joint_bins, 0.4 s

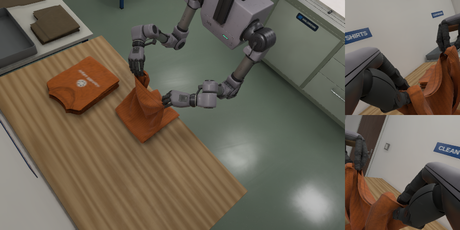R joints 6 2 128 50 -76 -18, 491 -104 271, 24 55 -80, 69 49 54, 0, tips 15 36 125, 21 49 125, 5 48 126, -11 47 122, -28 48 109. L joints 6 0 128 48 -78 -19, 491 96 271, 24 -54 -80, -68 49 -54, 0, tips 15 -37 125, 21 -51 126, 5 -51 125, -11 -47 121, -28 -48 109. Torso joints 524. Base. Camera 1114 595 1362, -45 -31 -84, -74 65 16

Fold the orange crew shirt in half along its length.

108 122 136 127 153 103 0 128 128 128 128 128 128 128 128 128 128 128 128 128 128 128 108 126 136 129 154 105 0 128 128 128 128 128 128 128 128 128 128 128 128 128 128 128 128 128 128 128
